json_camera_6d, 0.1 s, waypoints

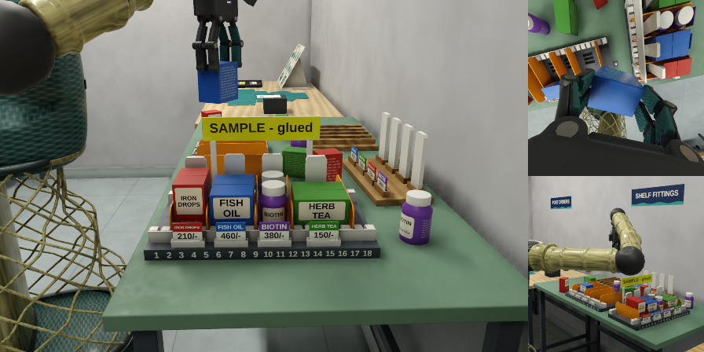R -94 -239 930, 1 95 32, -47 29 -84, 75. Base. Camera 384, -1 -94 -33
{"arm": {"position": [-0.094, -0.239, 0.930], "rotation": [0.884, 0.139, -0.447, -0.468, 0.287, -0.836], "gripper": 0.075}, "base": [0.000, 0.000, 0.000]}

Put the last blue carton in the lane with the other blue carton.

{"arm": {"position": [-0.084, -0.276, 1.033], "rotation": [0.977, 0.060, -0.203, -0.211, 0.323, -0.923], "gripper": 0.071}, "base": [0.000, 0.000, 0.000]}
